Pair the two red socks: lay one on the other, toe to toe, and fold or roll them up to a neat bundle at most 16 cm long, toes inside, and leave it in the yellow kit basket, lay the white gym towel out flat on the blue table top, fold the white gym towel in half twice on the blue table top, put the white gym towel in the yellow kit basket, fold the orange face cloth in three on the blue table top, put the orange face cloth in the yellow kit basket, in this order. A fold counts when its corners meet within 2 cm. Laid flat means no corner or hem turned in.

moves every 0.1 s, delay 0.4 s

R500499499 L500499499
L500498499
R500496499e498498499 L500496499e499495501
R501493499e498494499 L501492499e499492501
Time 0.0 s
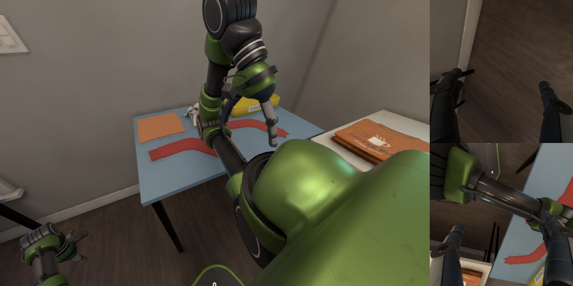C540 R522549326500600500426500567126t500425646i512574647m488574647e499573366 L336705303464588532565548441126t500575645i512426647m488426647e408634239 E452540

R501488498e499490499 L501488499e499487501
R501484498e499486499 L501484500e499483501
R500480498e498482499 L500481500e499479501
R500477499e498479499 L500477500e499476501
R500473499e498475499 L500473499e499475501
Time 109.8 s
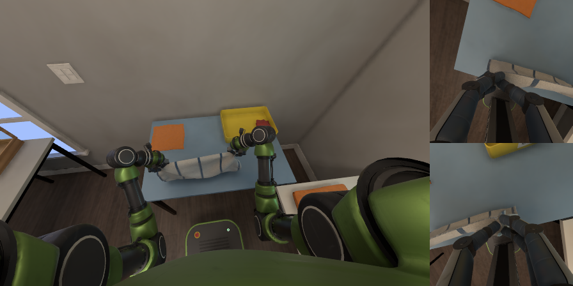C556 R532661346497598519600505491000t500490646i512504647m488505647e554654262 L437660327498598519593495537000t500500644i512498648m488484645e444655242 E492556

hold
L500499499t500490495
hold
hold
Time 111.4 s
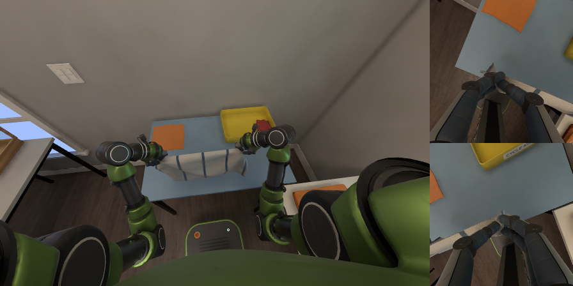C556 R538646340496597526597510479000t500490646i512504647m488505647e555654261 L439645328496597525589492545000t500500644i512498648m488484645e442654248 E492556

hold
hold
hold
hold
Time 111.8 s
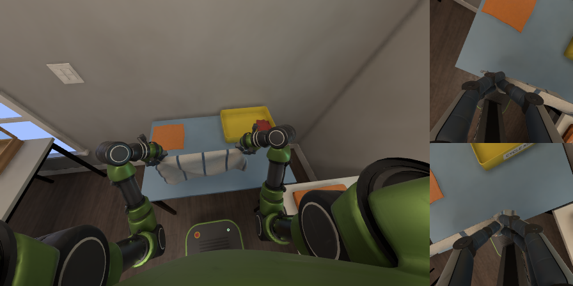C556 R538646340496597526597510479000t500490646i512504647m488505647e555654261 L439645328496597525589492545000t500500644i512498648m488484645e442654248 E492556

hold
hold
hold
hold
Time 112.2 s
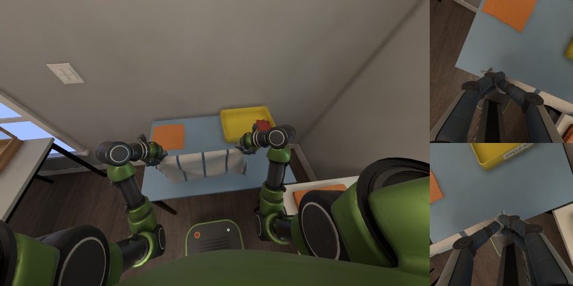C556 R538646340496597526597510479000t500490646i512504647m488505647e555654261 L439645328496597525589492545000t500500644i512498648m488484645e442654248 E492556

hold
hold
R500499499
hold
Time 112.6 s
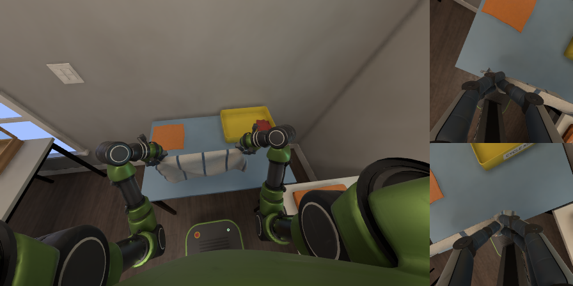C556 R538646340496597526597510479000t500490646i512504647m488505647e555654261 L439645328496597525589492545000t500500644i512498648m488484645e442654248 E492556

hold
hold
hold
hold
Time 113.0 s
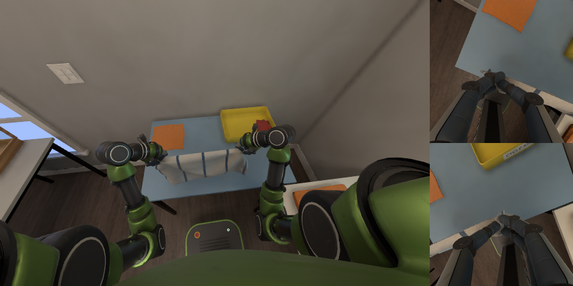C556 R538645340496597526597510479000t500490646i512504647m488505647e555654261 L439645328496597525589492545000t500500644i512498648m488484645e442654248 E492556

hold
hold
hold
hold
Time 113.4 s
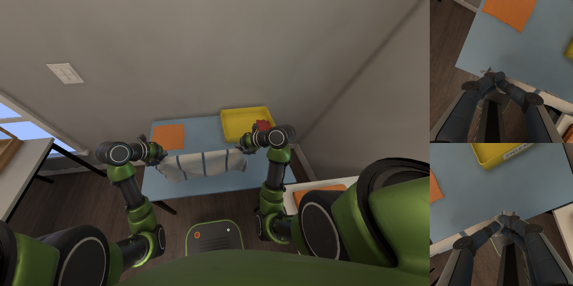C556 R538645340496597526597510479000t500490646i512504647m488505647e555654261 L439645328496597525589492545000t500500644i512498648m488484645e442654248 E492556

hold
hold
hold
hold
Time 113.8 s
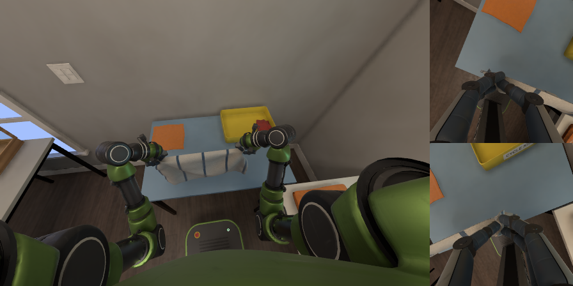C556 R538645340496597526597510479000t500490646i512504647m488505647e555654261 L439645328496597525589492545000t500500644i512498648m488484645e442654248 E492556

hold
hold
hold
hold
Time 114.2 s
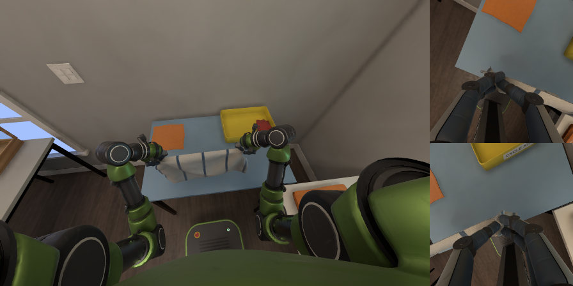C556 R538645340496597526597510479000t500490646i512504647m488505647e555654261 L439645328496597525589492545000t500500644i512498648m488484645e442654248 E492556

hold
hold
hold
hold
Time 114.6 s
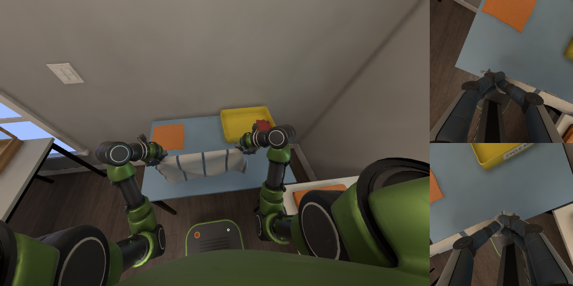C556 R538645340496597526597510479000t500490646i512504647m488505647e555654261 L439645328496597525589492545000t500500644i512498648m488484645e442654248 E492556

hold
hold
hold
hold
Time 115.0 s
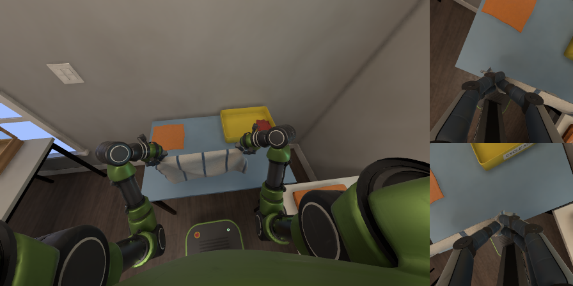C556 R538645340496597526597510479000t500490646i512504647m488505647e555654261 L439645328496597525589492545000t500500644i512498648m488484645e442654248 E492556

hold
hold
hold
hold
hold
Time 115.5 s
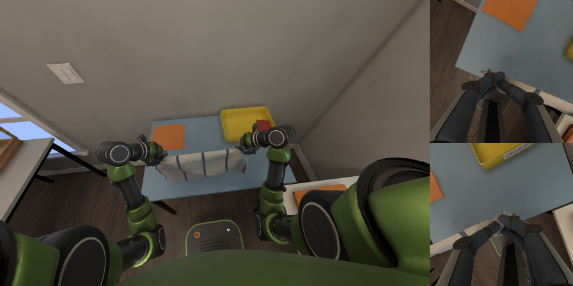C556 R538645340496597526597510479000t500490646i512504647m488505647e555654261 L439645328496597525589492545000t500500644i512498648m488484645e442654248 E492556

hold
R502508487502493499500 L501509487502507501500
R504519475504485499500 L502520473504515501500
R507531462507476499500 L503533459507523502500
R507537460508472498500 L504539457508527503500
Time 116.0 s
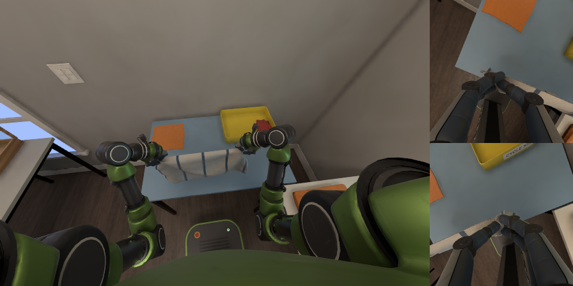C556 R538645340496597526597510479000t500490646i512504647m488505647e555654261 L439645328496597525589492545000t500500644i512498648m488484645e442654248 E492556

R502540487503478496500 L502541485503521504500m500503499
R497540522497488493500 L498541522496512506500
R493541551493496492500 L494541551491505506500
R491542562492499493500 L492542562490501505500
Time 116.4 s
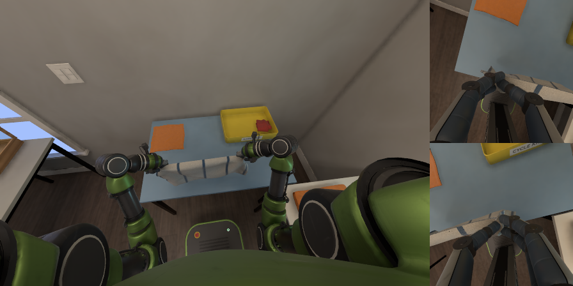C556 R539654330491595531600509503000t500490646i512504647m488505647e554655244 L440654317501595532597491523000t500500644i512498648m488484645e448655231 E492556

R492544561492500495500 L492544561491500502500
R493544556493500497500 L492544556493500501500
R493545551495500498500 L493545552495500500500
R494546550497501499500 L493546550496500500500
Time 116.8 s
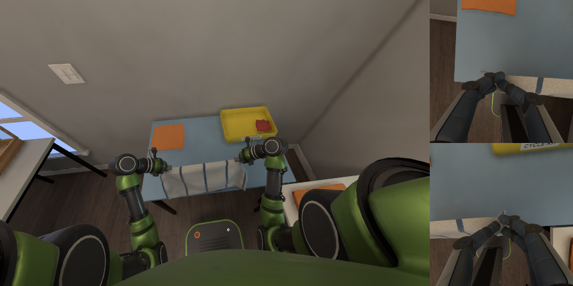C556 R538667339494596526599502513000t500490646i512504647m488505647e554655250 L439667326499596527599498513000t500500644i512498648m488485645e446655235 E492556

R494548551 L493548551
R494549551 L492548551
R494545547500500498500 L493545547499499501500
R495540542499500497500 L494539542499499503500
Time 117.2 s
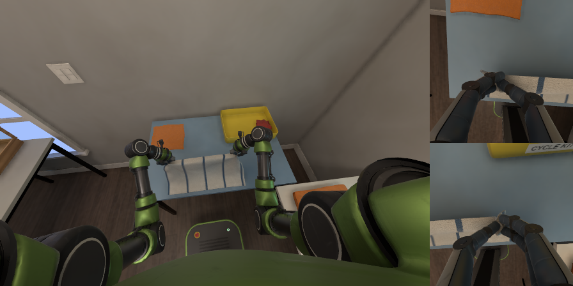C556 R535685360498598517599500514000t500490646i512504647m488505647e555653269 L437685347498598518599500512000t500500644i512498648m488485645e441653254 E492556

R495535537498501495500 L495535537497499504500
R495532535497501494500 L495532536496499505500
R495531536497501493500 L495531536495499506500
R495530535497501493500 L496530536495499506500
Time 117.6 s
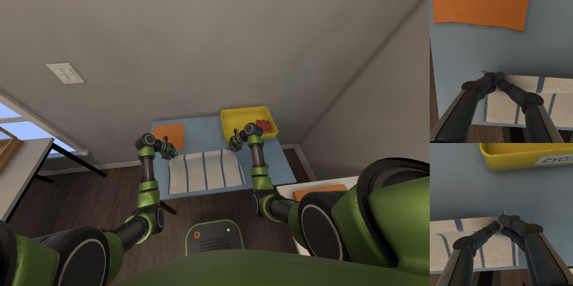C556 R534699374499599516599499513000t500490646i512504647m488505647e554651279 L435700361498599515599500512000t500500644i512498648m488485645e439650265 E492556

R492527527498501494500 L501527528497499505500
R490523516 L506523519498499503500
R487519506 L511520509
R486516500 L513516504
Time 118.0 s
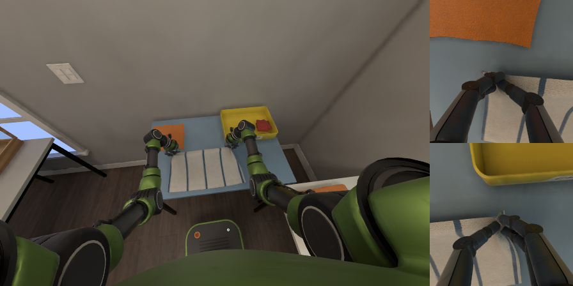C556 R532713389507599511599491513000t500490646i512504647m488505647e551642299 L433713376491599509599508513000t500500644i512498648m488485645e437642284 E492556

R489510498 L511510501
hold
R498501499
hold
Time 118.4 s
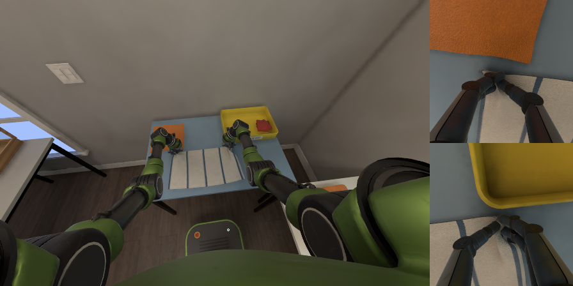C556 R529720392510599510599488512000t500490646i512504647m488505647e549637306 L436720380488599506599511513000t500500644i512498648m488484645e437637291 E492556

hold
R503500499t500511495i500492496m500493497 L497499499t500494496i500508495m500501499
R507500500t500496499i500508499m500508500 L493499498t500511501i500492499m500493501
R510500500t500479500i500525500m500522501 L490499498t500528502i500478500m500483501
R511500500t500473500i500530499m500529500 L489499497t500533502i500473500m500481502
